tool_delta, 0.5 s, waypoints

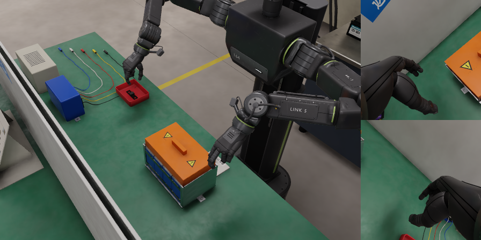R -185 838 1070, 0 100 0, -79 0 -61, 22, tips 12 15 105, 13 63 105, 5 36 62, -8 34 55, -18 33 50. L 126 788 630, 0 100 0, 80 0 61, 70, tips 13 2 105, 20 -80 106, 5 -80 106, -9 -34 55, -18 -33 50. Base. Camera 1055, 0 71 71, 100 0 0

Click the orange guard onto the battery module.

done
